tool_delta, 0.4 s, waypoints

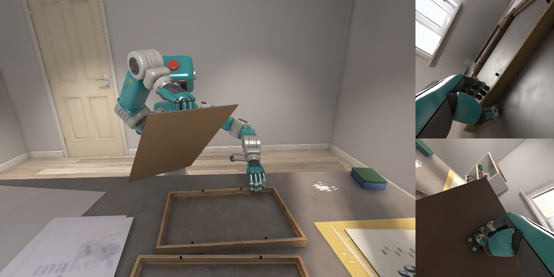R -46 117 440, 15 98 -11, 81 -18 -56, 0, tips 12 30 80, 13 31 82, 3 26 79, -8 26 78, -17 30 72. L 129 370 576, -2 94 -35, 7 35 94, 25, tips 10 -15 82, 13 -50 83, 2 -49 83, -8 -49 81, -18 -50 72. Camera 385, -1 32 95, 100 3 0

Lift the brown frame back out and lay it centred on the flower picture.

R504460502513504467501t497525482i498481488m501498498r501495496l500500500 L500495485500500500503t500503500i500501500m500500500l500500500
